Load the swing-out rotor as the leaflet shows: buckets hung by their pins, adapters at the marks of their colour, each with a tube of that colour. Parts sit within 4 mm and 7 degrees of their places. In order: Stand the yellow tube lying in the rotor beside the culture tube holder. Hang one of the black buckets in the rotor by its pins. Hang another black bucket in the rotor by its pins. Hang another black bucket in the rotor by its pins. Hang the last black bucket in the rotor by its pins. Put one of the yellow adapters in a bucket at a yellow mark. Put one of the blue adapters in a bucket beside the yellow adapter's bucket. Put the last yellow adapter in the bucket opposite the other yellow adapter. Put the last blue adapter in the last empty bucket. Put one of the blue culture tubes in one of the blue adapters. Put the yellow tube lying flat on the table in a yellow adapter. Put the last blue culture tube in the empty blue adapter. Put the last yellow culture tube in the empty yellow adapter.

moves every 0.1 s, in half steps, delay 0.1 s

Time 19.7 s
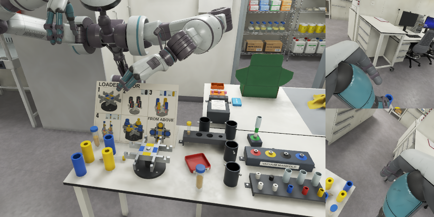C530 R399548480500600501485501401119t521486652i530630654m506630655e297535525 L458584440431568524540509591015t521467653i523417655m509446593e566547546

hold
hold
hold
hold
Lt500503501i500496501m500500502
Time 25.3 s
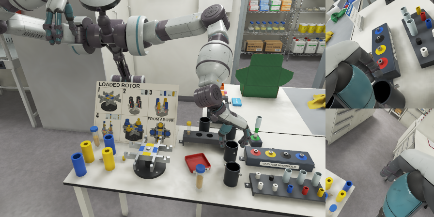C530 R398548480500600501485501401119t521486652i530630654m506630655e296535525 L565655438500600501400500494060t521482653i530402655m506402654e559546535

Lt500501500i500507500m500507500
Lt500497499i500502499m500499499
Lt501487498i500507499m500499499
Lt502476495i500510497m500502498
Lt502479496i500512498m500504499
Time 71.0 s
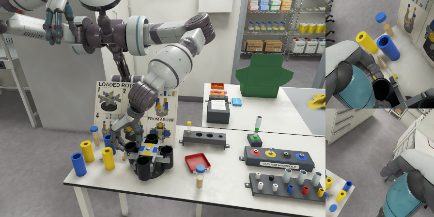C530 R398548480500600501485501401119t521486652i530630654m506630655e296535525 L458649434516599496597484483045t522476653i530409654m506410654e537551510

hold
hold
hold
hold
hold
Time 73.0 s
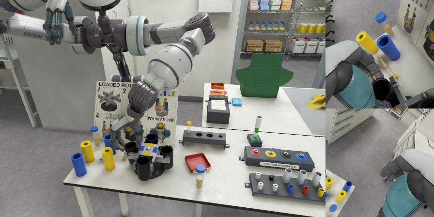C530 R398548480500600501485501401119t521486652i530630654m506630655e296535525 L458649434516599496597484483046t522476653i530409654m506410654e537551510

Lm500499500
Lt500501500i500499500m500499500
Lt500502500i500498500m500498500
Lt500505500i500495500m500494500
Lm500495500
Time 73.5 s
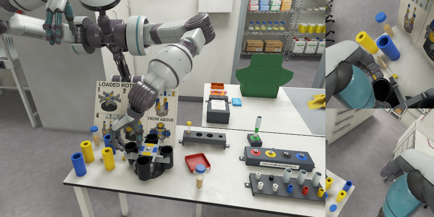C530 R398548480500600501485501401119t521486652i530630654m506630655e296535525 L458649434516599496597484483051t522478653i530406655m506408654e537551510

Lt500504500i500498500
hold
L500482500t500502500i500499500m500498500
L498458499t500498500i500501500m500501500
L485452496500490503500t500497500m500501500
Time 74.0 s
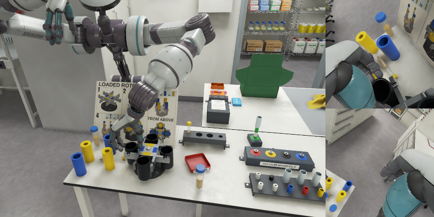C530 R398548480500600501485501401119t521486652i530630654m506630655e296535525 L458648434515599496597484483060t522483653i530403655m506403655e537551511

L468468493502478507500t500491500i500505500m500503500e494482501
L450490487501470511500t500498500i500502500e488490493
L441502482500468513500i499500500m500501500e484492491
L439508484500466513500i500499500e486498489
L439506484499468512500t500501500e486494492
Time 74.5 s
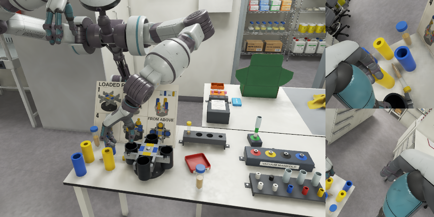C530 R398548480500600501485501401119t521486652i530630654m506630655e296535525 L449642432510600500600490502053t522479653i530405655m506405654e535547510

L446506489497472510500
L454506490497476510500
L466502492497482508500
L476502495498488506500
L488502496
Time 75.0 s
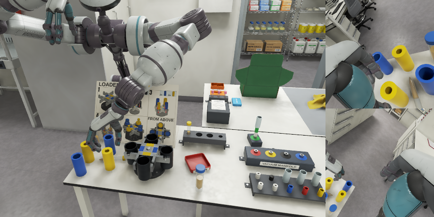C530 R398548480500600501485501401119t521486652i530630654m506630655e297535525 L436643429502600501597498525054t521479653i530405655m506405654e531546508

hold
hold
hold
hold
hold
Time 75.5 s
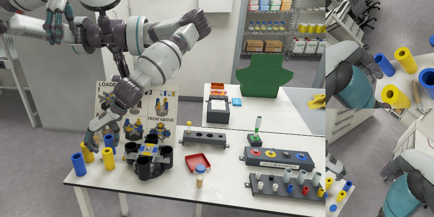C530 R398548480500600501485501401119t521486652i530630654m506630655e297535525 L434644428500600500596500527054t521479653i530405655m506405654e531546508

L499502502500498500500
L498514509502498501500
L498526516
L499534512
L499532504
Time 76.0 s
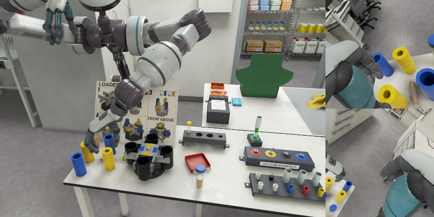C530 R398548480500600501485501401119t521486652i530630654m506630655e296535525 L434646430500600501596500528054t521479653i530405655m506405654e531547508

L500528500
L500520500
L500508500499500502500
hold
hold
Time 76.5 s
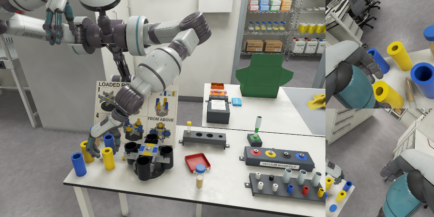C530 R398548480500600501485501401119t521486652i530630654m506630655e297535525 L434652430499600501596500528054t521479653i530405655m506405654e531550507

Lt500498500i500502500m500502500
Lt500495500i500505500m500505500
Lt500491500i500509500m500508500
Lt500489500i500510500m500510500
Lt500489500m500510500
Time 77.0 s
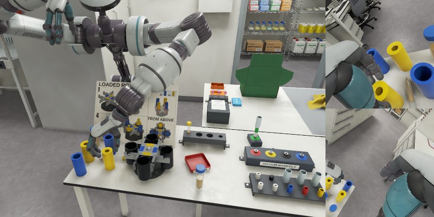C530 R398548480500600501485501401119t521486652i530630654m506630655e297535525 L434652431499600500596501528045t522475653i530410655m506410655e531550507

Lt500497499i500502499m500499499
Lt501489497i499506498m500500498
Lt502481495i499511497m500503498
hold
Lt501481495i500515496m501508498
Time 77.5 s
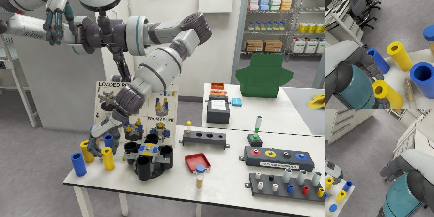C530 R398548480500600501485501401119t521486652i530630654m506630655e296535525 L434652431499600501596501528036t522470653i530413654m505413654e531550507

hold
hold
L500470500i499515497
L501438498
L508406496500496500500e509450522
